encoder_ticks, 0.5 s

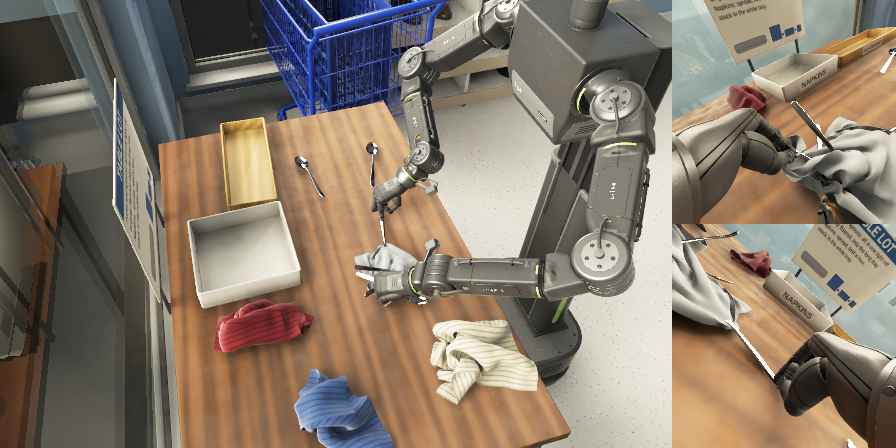R joints 43 32 -92 106 -4 -70 95, 450 -52 812, 15 8 -99, 99 1 15, 0, tips 18 37 67, 14 41 105, 5 36 62, -9 34 55, -19 32 51. L joints 52 57 -81 91 82 -23 20, 526 211 869, -9 -41 -91, -97 26 -2, 0, tips 13 -37 103, 18 -41 105, 4 -38 105, -11 -38 102, -23 -39 91. Torso joints 797. Base. Camera 789 919 1906, -14 -66 -74, -97 24 -3
2541,2416,1006,3251,2005,1255,3127,0,18,37,67,14,41,105,5,36,62,-9,34,55,-19,32,51,2639,2701,1126,3082,2977,1781,2272,0,13,-37,103,18,-41,105,4,-38,105,-11,-38,102,-23,-39,91,797,0,0,2048

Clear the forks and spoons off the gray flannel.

2537,2409,1002,3230,2008,1265,3128,0,18,38,68,12,54,107,5,36,63,-9,34,55,-19,32,50,2627,2715,1150,3041,3099,1769,2133,0,18,-69,81,15,-19,93,5,-27,98,-11,-39,102,-23,-39,91,796,0,0,2048
